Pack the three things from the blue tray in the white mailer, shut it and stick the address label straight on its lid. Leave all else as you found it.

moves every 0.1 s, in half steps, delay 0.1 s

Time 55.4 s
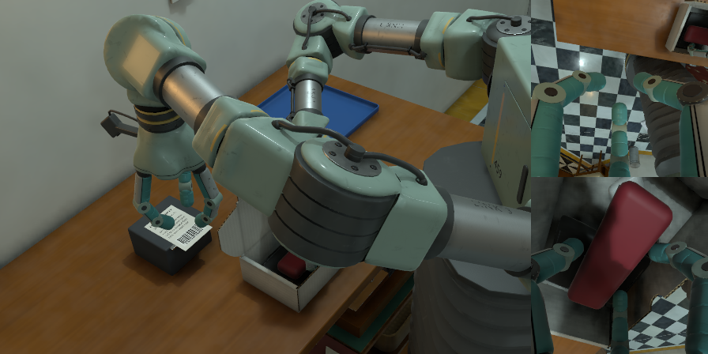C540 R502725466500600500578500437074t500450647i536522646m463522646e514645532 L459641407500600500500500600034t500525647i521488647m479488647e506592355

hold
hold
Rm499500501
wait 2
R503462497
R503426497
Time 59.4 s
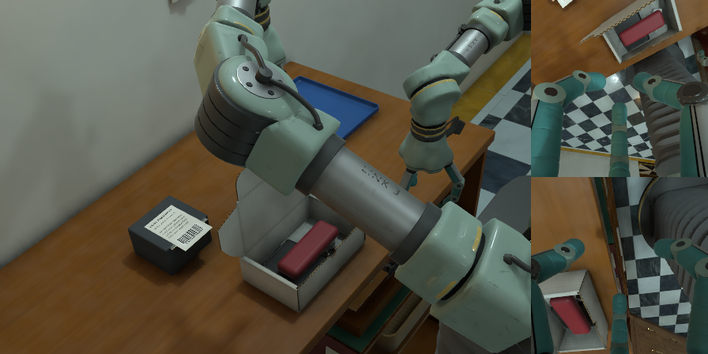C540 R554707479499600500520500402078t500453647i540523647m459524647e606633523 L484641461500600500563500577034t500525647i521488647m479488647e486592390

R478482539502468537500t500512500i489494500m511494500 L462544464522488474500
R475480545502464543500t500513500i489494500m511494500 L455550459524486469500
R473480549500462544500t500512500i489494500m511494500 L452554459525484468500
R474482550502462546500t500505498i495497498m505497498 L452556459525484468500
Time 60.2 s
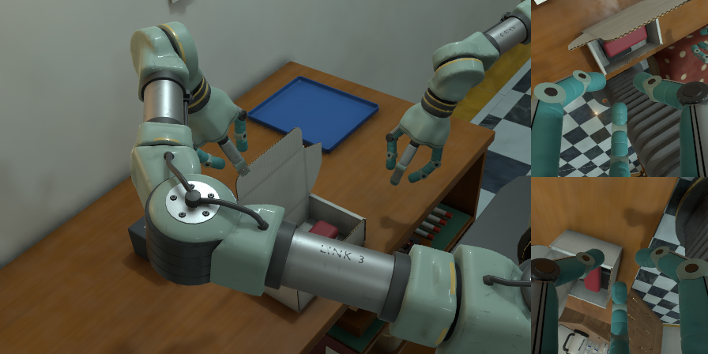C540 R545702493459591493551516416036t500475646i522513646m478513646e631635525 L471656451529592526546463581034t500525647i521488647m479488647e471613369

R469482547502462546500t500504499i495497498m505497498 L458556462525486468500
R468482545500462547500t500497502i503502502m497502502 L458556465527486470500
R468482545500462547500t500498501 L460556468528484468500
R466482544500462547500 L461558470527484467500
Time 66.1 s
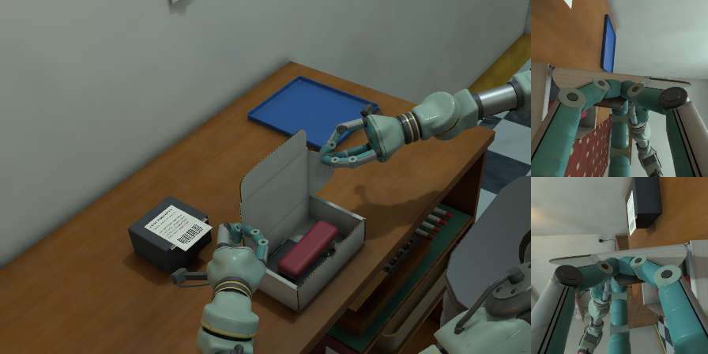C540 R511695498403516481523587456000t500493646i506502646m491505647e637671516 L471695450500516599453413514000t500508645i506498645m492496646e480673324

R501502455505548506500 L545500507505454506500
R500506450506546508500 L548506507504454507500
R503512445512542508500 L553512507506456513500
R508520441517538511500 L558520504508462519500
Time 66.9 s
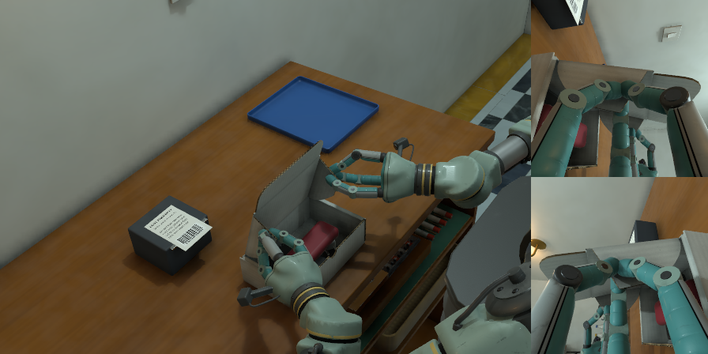C540 R515699488403503526494594465001t500493646i504503645m488506649e632685509 L482699448457503590467406488001t500508645i504498644m488495649e481679332

R535556470541498502500i484490488m526487482 L535556470494502539500
R533554477538496499500 L527554473491504539500
R523540484529496497500 L519540482493504529500
R514524488
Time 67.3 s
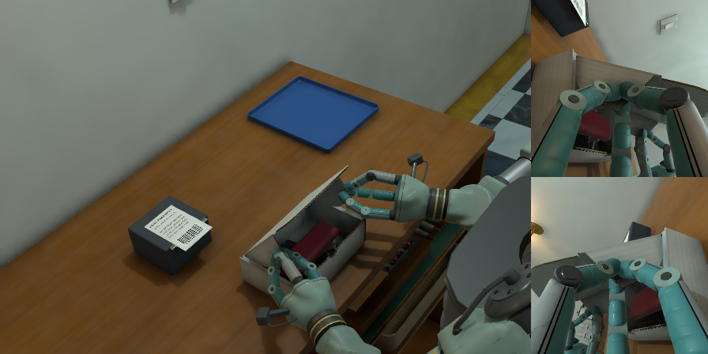C540 R521707485404495527491598485000t500494645i503504644m487504649e636691504 L487707443456496590487402489000t500507644i503497644m487497649e486686330

L509510498496502508500
hold
hold
hold
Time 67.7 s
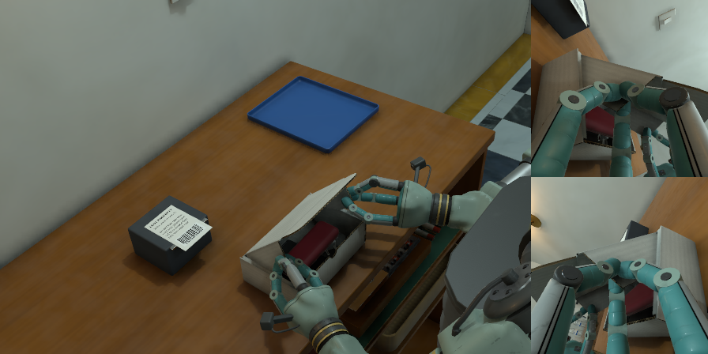C540 R522708484404494526491599490001t500494645i502504644m487504649e637692503 L487709443456494590492401489001t500507644i502497644m487497649e487687329

Lt500488494i486510489m526511483
Lt500492496i491507492m520508487
Lt500502500i502500499m508501494
Lt500508502i510496502m500496497
Lt500509503i510496503m500496498
Lt500510503i508497502m500495498
L504498499t500511503i506497501m499495499
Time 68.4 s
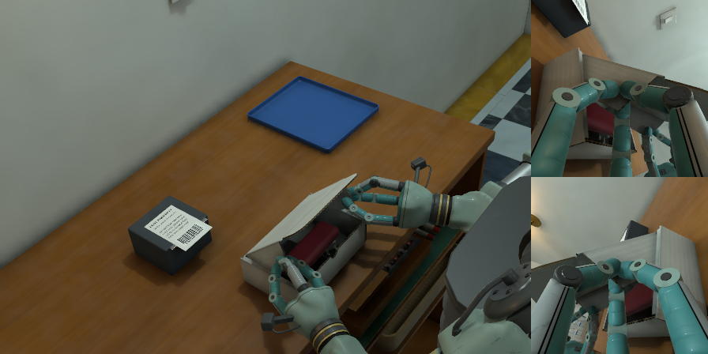C540 R522709484404494526491599490001t500494645i502504644m487504649e637692503 L488709442457495590492401490009t500511644i509494646m485494647e487687329

L520498483t500516502i508496500m495493498e499496493
L536496465498502501500t500512502i505497500m497495499
L548488452494508505500t500515500i508495500m492496500
L550476448488514510500t500503499m494498501
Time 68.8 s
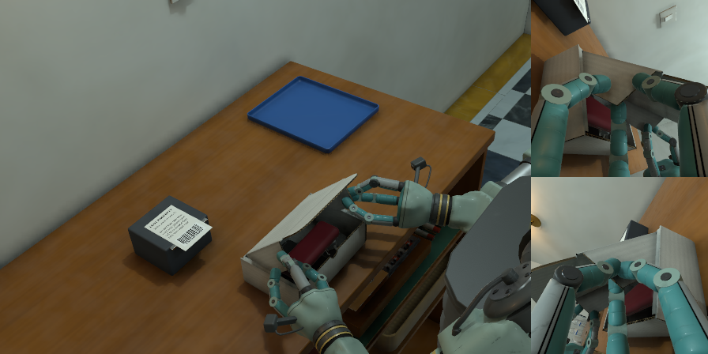C540 R522709484404494526491599490001t500494645i502504644m487504649e637692503 L490709441457495590492401491029t500526647i517490646m482488645e487686328

L538460458479524518500t500499499i505497500m496500501
L524446469472530523500t500495500
L515436480466536528500t500497500
L510434484463538528500
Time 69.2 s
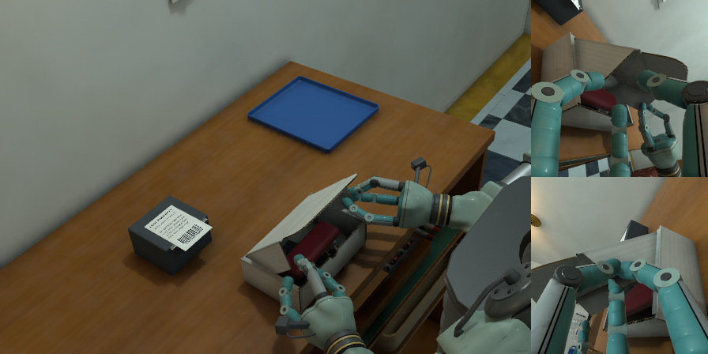C540 R522709484404494526492599490001t500494645i502504644m486504649e637692503 L496705434466501594499400500039t500528647i523486646m477486646e485679321

L510432484463540528500
L508432485463540528500
L508430488463540528500
L506430492463540528500
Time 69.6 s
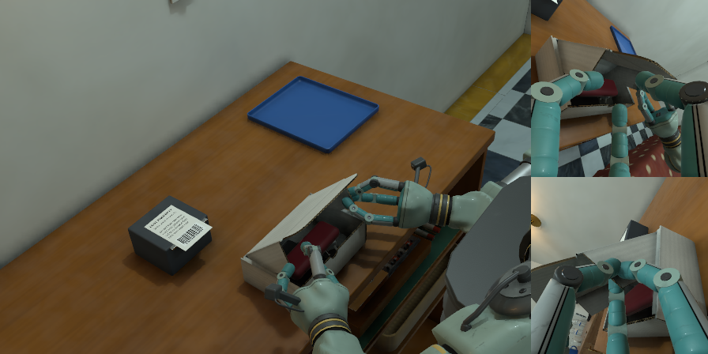C540 R522709484404494526491599490001t500494645i502504644m486504649e637692503 L498696432485516598516403518038t500527647i523486646m477487646e478661316

L504430499463540528500
L501432507465540530500e471356522
L495436522465540530500e473350549
L491444539468538530500
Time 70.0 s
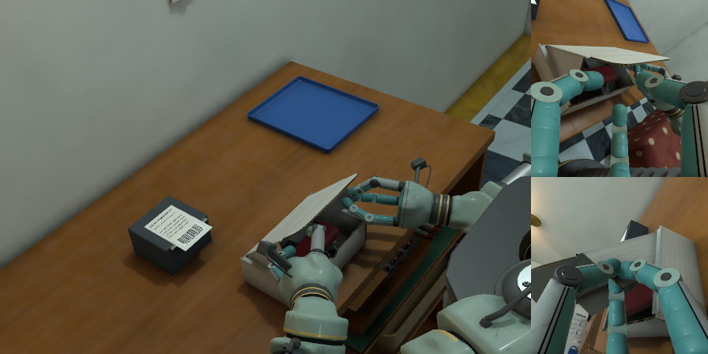C540 R522709484404494526491599490001t500494645i502504644m486504649e637692503 L499686431501533594535412531038t500527647i523486646m477487646e474641315

L495468559475530523500
L504496573485520520500
L513520583493510514500
L517532585499508514500
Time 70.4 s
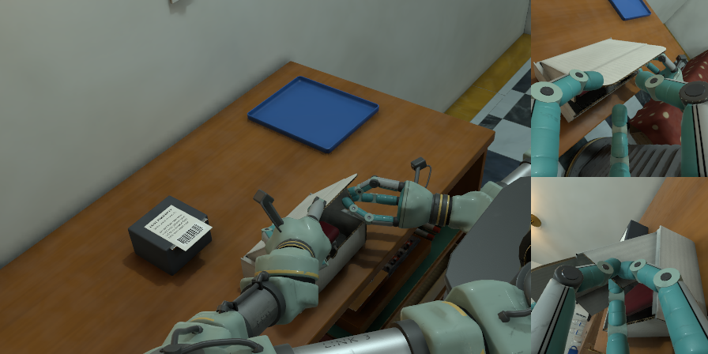C540 R522709484404494526491599490001t500494645i502504644m486504649e637692503 L499681439512547587552422535038t500527647i523486646m477487646e470622328

L516530575502512522500
L513524562504518533500
L510516549506524545500
L508512540507528552500
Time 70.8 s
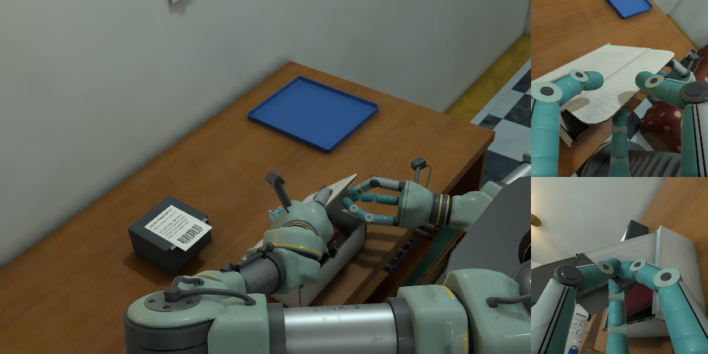C540 R522709484404494526491599490001t500494645i502504644m486504649e637692503 L501686451512549586562428532038t500527647i523486646m477487646e467624344

L505510535508532556500
L504508530508532556500
L504506520506524542500
hold
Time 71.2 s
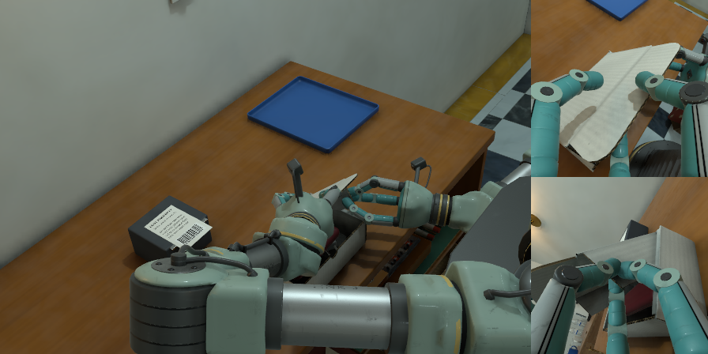C540 R522709484404494526492599490001t500494645i502504644m486504649e637692503 L502688457512549586584448518038t500527647i523486646m477487646e467622353

Lm501499500
hold
hold
Rt500513492i486489489m527489483 Lm502499500
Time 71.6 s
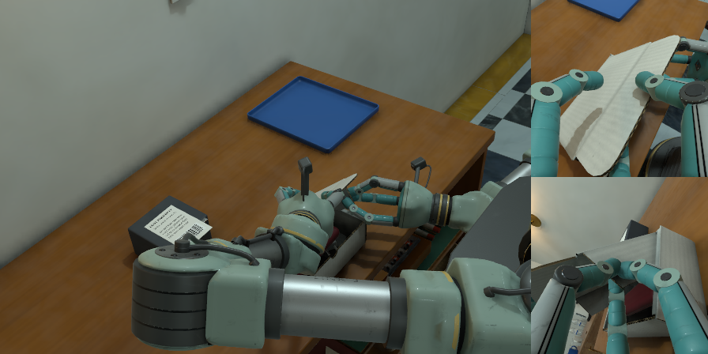C540 R522709484404494526492599490001t500494645i502504644m486504649e637692503 L502689458512549586590457511039t500527647i523486646m475487647e467622355

Rt500508495i492492493m521492487
Rt500498499i503498499m509499494 Lm503499500
Rt500491501i511503502m501504497
Rt500490502m500504498
R502500496502498499500t500490502i508504502m500505498
Rt500493502m501504499 Lm502499500
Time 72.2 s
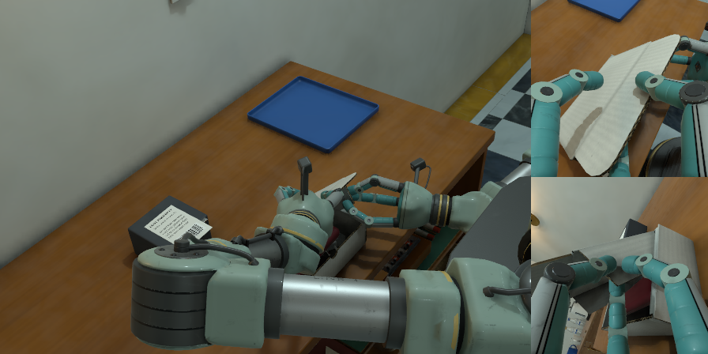C540 R522709484403495525493599490013t500486646i511506646m485506647e637692503 L502689459512549586590457512038t500527647i523486646m477487647e467622355

Rt500495501m502503499
R503496497t500492501i505503500m498505499
R522496486t500490500i506503500m495505499e508496501 Lm502499499
R542496475499500498500t500503500i497498500m499501500e524496498
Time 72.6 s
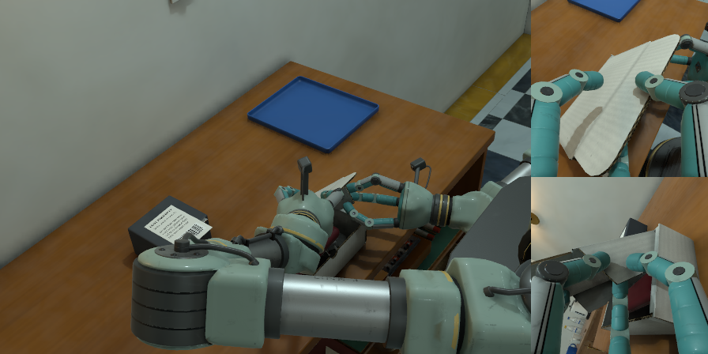C540 R522709483403495525493599490023t500478647i515509646m485511646e637692503 L502689459512549586590457512038t500527647i523486646m477486647e467622355

R553498476491502495500t500506500i497498501m497500501e533494499 Lm501499499
R548498489481506490500t500506500i496498500m497499501e531490503
R524500516469510482500t500506500i495497500 L502498499
R501498541459514477500t500506499
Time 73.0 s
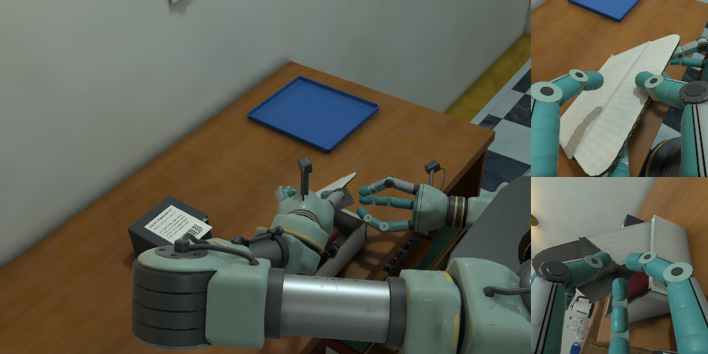C540 R529709481404500527496599485022t500482647i514508647m481511647e641691503 L502689459512549586589457512038t500527647i523486646m477486646e467622355

R482498557453514472500t500506500i495497500
R475496563451516470500t500506500i495497500
R472496563450514469500t500505500i495497500
R469496560450516469500t500506500i495497500 Lm500500501
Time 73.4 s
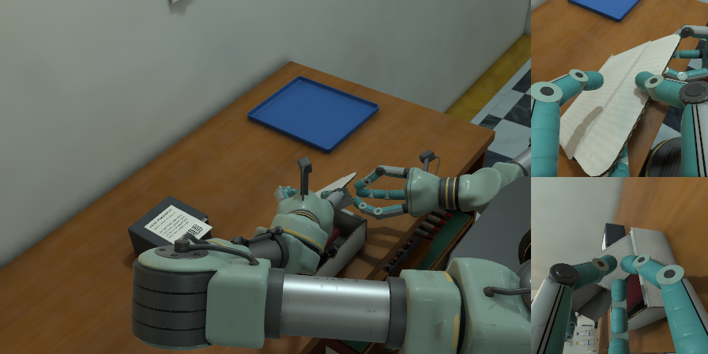C540 R527710489407520531507592461013t500489647i508505647m479511647e641686507 L502689459512549586589457512038t500527647i523486646m477486646e467622355

R464494556450514466500t500506500
R458494553450514466500t500507496i491495494m509495496
R453492550452514465500t500512493i485490489m516491493 Lm500501500
R448492544455514465500t500503499i498497499m504498500
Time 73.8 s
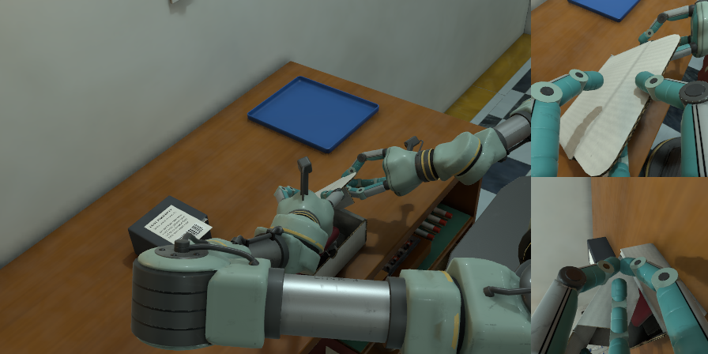C540 R521711499415544530518577438005t500494647i504505647m483509645e635679513 L502689459512549586590457512038t500527647i523486646m477486647e467622355

R443490538456514464500m499501503
R439490530456514464500t500501500i500497500m498502504
R435490518456514464500i499497499m501499502
R433492507458514462500m504498500
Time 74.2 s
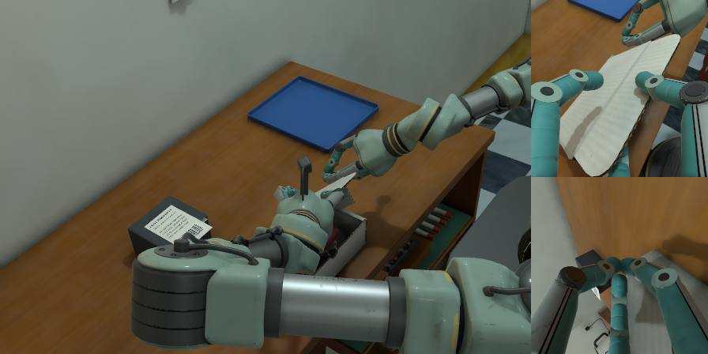C540 R513711505427565523525556421004t500493647i505505648m486508647e622670518 L502689459512549586590457512038t500527647i523486646m477487647e467622355

R430492491458514462500m505497500
R428494480458516462500m505497500
R428496467458518462500m505497500
R427498457459518461500i499498499m505497500
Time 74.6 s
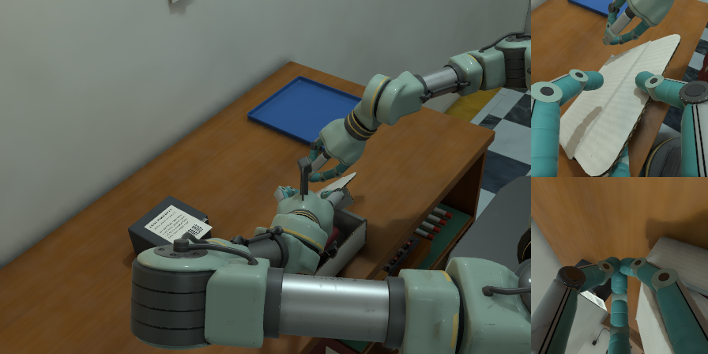C540 R502711504443582511527531409001t500493647i505505648m491505647e605662518 L502689459512549586590457512038t500527647i523486646m477487647e467622355

R426500450459518461500t500501499i498497498m502499499
R426500442461520460500t500504497i494495496m506497496
R426502437461520460500t500505497
R428502433462520461500
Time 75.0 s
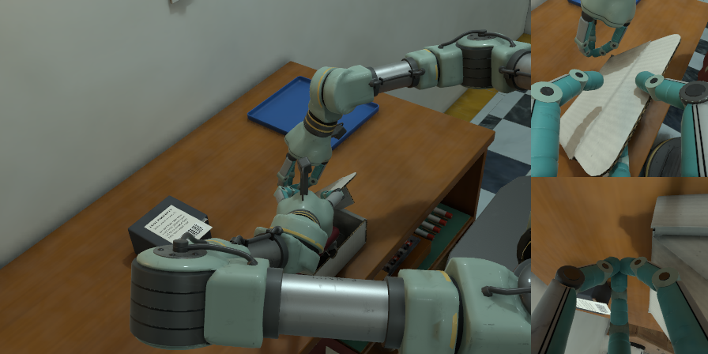C540 R491712497462593497521506402000t500493647i505504647m492504647e585656512 L502689459512549586590457512038t500527647i523486646m477487647e467622355

R429504431462520464500
R438506432463518466500
R464514439473514473500
R493518451483510483500
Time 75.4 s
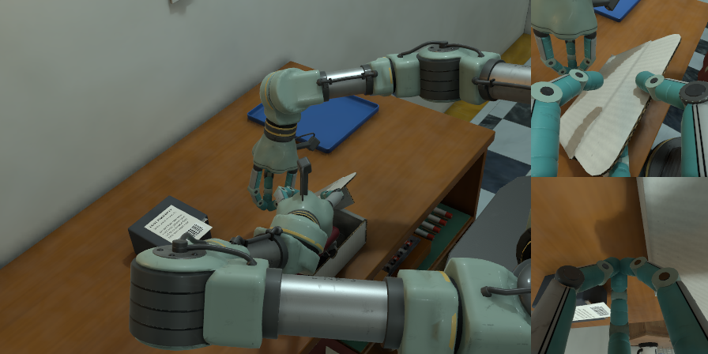C540 R480713486480596481510482402000t500493647i505504647m492504647e565653499 L502689459512549586589457512039t500527647i523486646m476487647e467621355

R510516468t500504498i494496497
hold
hold
hold
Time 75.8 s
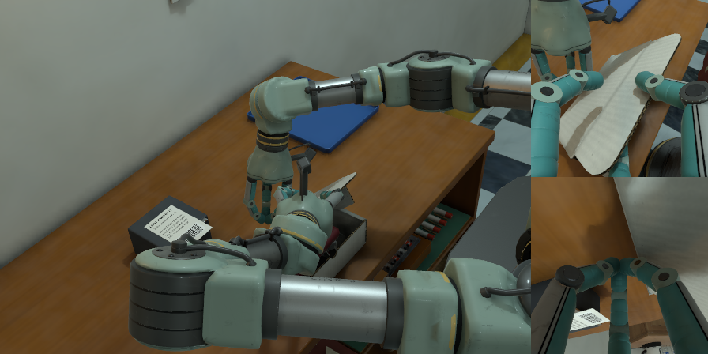C540 R480716481484596476505477403000t500493647i505504647m492504647e560653494 L502689459512549587590457512038t500527647i523486646m476487647e467621355

hold
Ri495497497
hold
Rm505498498
R506496500
R507496502
hold
Rt500503498
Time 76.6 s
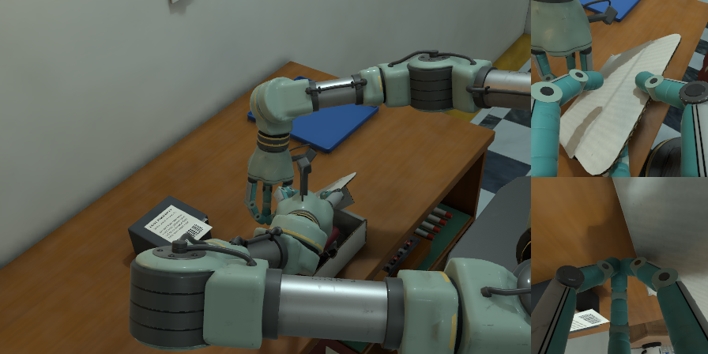C540 R480716481484596476505477403000t500493647i505505647m492504647e560654494 L502689458512549587589457512038t500527647i523486646m477487647e467622355

hold
hold
R509500498 L498488504501502504500
R510502497500502500500 L491482508505502509500
R510502497 L491482508513502518500
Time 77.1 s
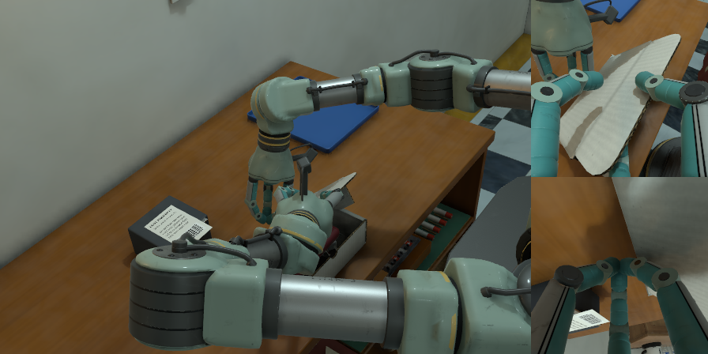C540 R481716481484596476505477403000t500493646i505504647m492504647e561654494 L501688459512549587590457511038t500527647i523486646m476487647e467621355

R509500498 L497488505519502526500
L504496499525500533500
L509502495531500540500m503499499
L512506493535500541500m505498499
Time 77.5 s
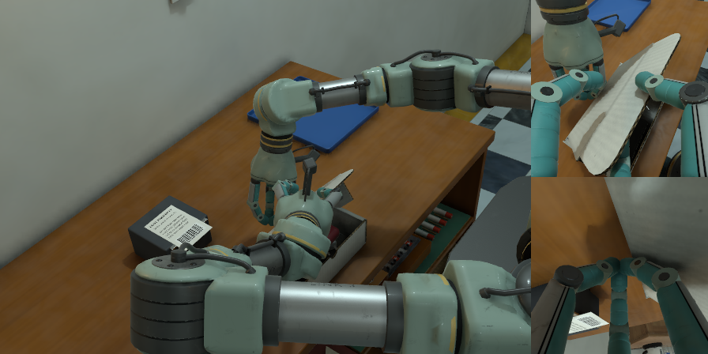C540 R481717481484596477505477403000t500493646i505504647m492504647e562654495 L500687460507541591595469507040t500527647i523486646m473488647e467624354

L512510493535500541500
Rm504498497 L512512493535500541500m507498499
L512514493536500543500m508497498
L510516494536500543500t500501501m509497498
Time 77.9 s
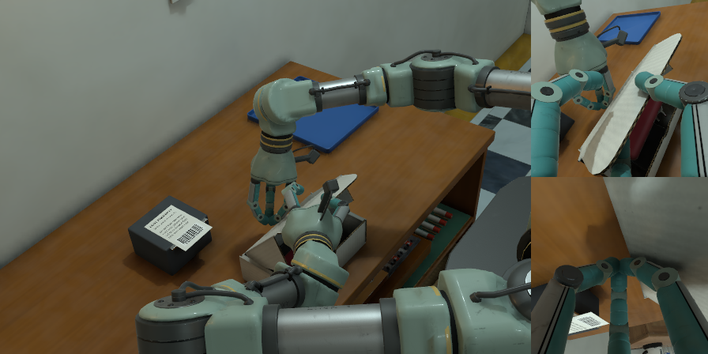C540 R481717481484596477505477403000t500492646i505504647m492504647e562654495 L502688458500525597599488503040t500527646i523486646m472488647e466636352

L509518495536500546500m510497498
Ri496498497 L507518496533498545500m510497498
L507520496531498547500m511497498
L506520498530496548500m511497498
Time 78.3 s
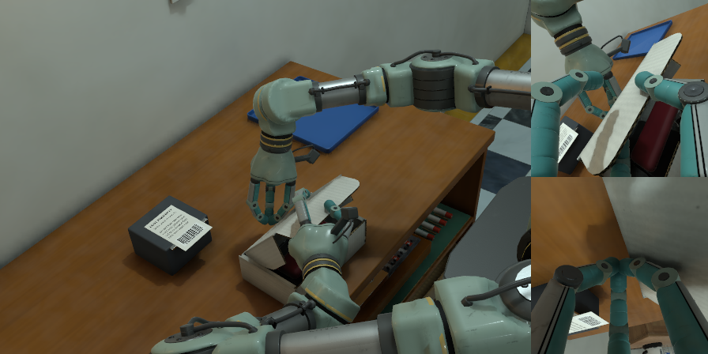C540 R481716481484596477505477403000t500492646i504504647m492504646e561654495 L503690457497507600599510503040t500527647i523486646m474487647e468649350

Rt500503498 L504520499528494549500m511497498
L504520499526490549500m511497498
L503520500521486547500
L503520500516480544500t500502500
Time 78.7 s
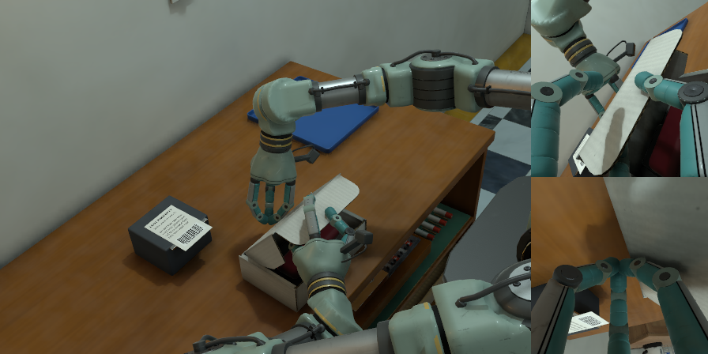C540 R481716481484596476505477403000t500492646i504504646m492504646e561654495 L503693457494491599594533508038t500527647i523486646m476487647e470659352

Ri497499498 L501518502511474535500
L500518500507468512500m509497497
L499516498507468489500
L499516498508468469500
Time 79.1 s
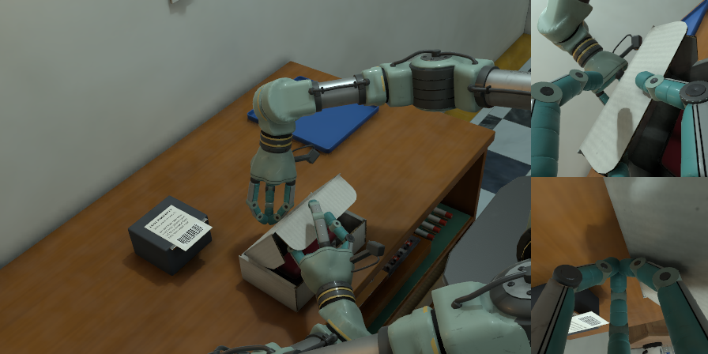C540 R481716481484596476505477403000t500492646i504504646m492504646e561654495 L503696457484483597586545522038t500527646i523486646m478485647e473668354

Rm504498498 L499514498510470463500m507500497
Rt500502498 L502514499512470458500m505500498
L502514499512470456500
L503514500512470456500t500499500m502500499
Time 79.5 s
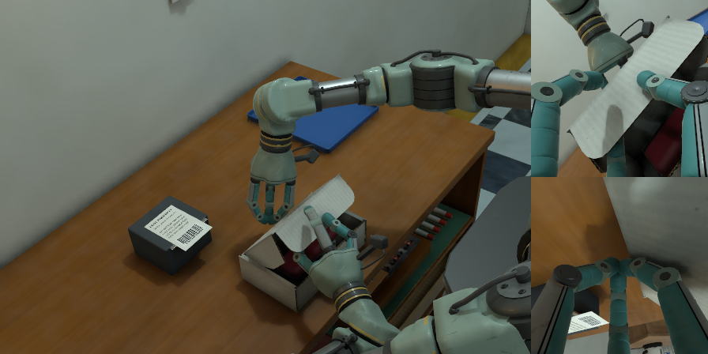C540 R481716481484596477505477403000t500492646i504504646m492503646e561654495 L502698457466483592589526538038t500529647i523486646m483483645e479679354

Rt500503499 L503514500512472456500m501500500
L503512500512472456500t500498500m495503501
L504510502510472455500t500497500m493503502
R504498499501500502500 L506510500510470455500
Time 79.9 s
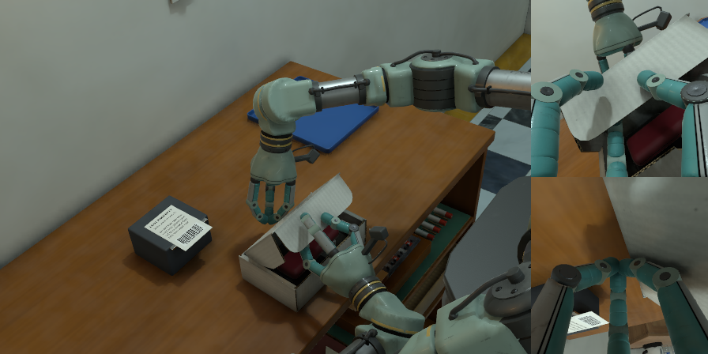C540 R481716481484596476505477403000t500492646i504504646m491503646e561654495 L502700456449487585586502552038t500529647i523486646m482485645e487690355

R504498499503500503500 L507510502510470455500t500496499
R506498498504500505500 L508512501508470454500
R506498498504500505500 L510512499507472455500t500496499m499500500
R505498496505500506500 L510510499505474454500t500496499e563548525
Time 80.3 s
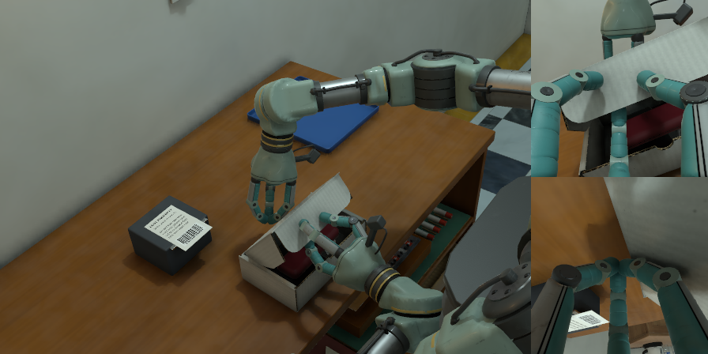C540 R481716481483596478505478403000t500492646i504504646m491503646e562654495 L503702456435497576575481564039t500529647i523486646m477486646e496700357

R505498496506500508500m504499498 L510510499503474453500t500496499e562544527
R506498495508500509500i498499498 L510510499500476450500
R507498496509500511500 L512510498497478450500t500496499
R507498496510500512500t500502498e518500519 L512510498496482449500
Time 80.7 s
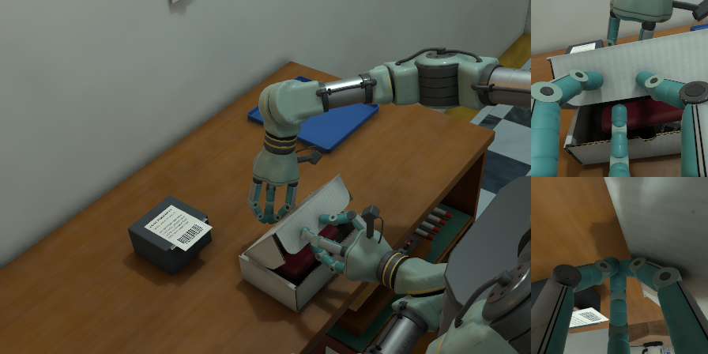C540 R481716481479596481506481402000t500492646i504504646m491503646e564655497 L504704456427514567559463572038t500527647i523486646m477486646e506707360

R506498495512500514500m503498498 L513512497496484449500
R509498495515500518500 L512514495493486448500t500497499
R510498494521500525500 L513518494493488448500
R514498491526500531500 L515522493493490454500t500499499
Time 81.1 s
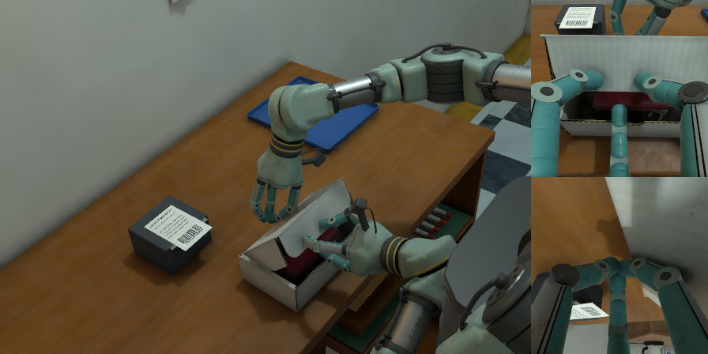C540 R482715481472595487507488401000t500491645i504504645m491503646e567654500 L505707455428536560541452578037t500525646i523486646m477486646e516713363

R515498490530500535500 L515526493493490461500
R514500488529500538500 L515530493492492472500t500501500
R514500488529498538500 L512532493496496483500t500502501
R514502488527498535500i499499499 L510534494497498490500
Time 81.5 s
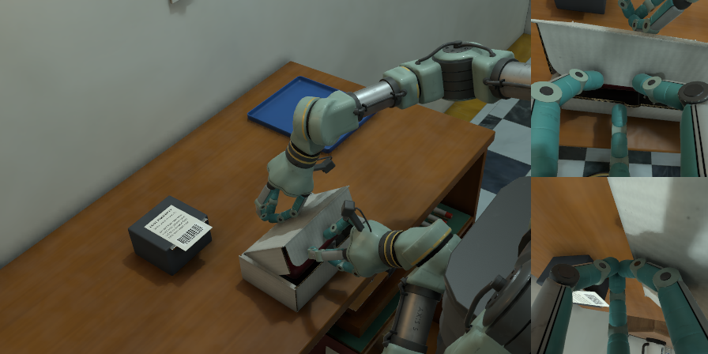C540 R482714480456590501507505400000t500491645i503504645m491503646e573656505 L508712453434552555527448581036t500523645i524486646m477486646e524717365

R514502488527498532500 L508534494t500504502
R512504490527500532500 L508534494t500505502
R512504490525500533500 L508532494t500506502
R514506491524500532500 L511520491t500507502
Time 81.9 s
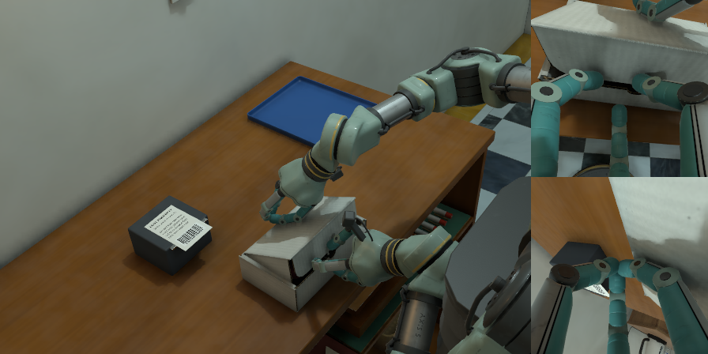C540 R483714479441580513506520402000t500491645i504504645m491502646e578661507 L509718452436555554524448582036t500523645i524486646m477486646e526717363

R514506491524500532500 L515506490
R512508493524500532500 L524494482t500507502
R512506493524500532500i499499499 L529486478t500505502
R512506493524500532500 L526486478t500500501
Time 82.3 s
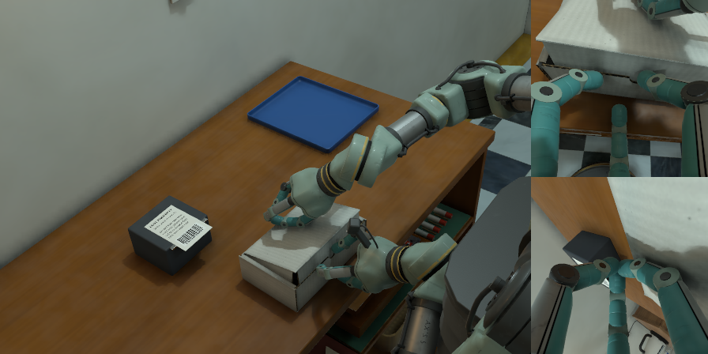C540 R484714478430568522502532405000t500491645i503504645m491502646e582668506 L512720450436555554524448582041t500530647i524486647m477486646e527718360

R511506491526500531500 L517490486t500497499
R509506492524500529500 Lt500496499
R509506492522500526500
hold
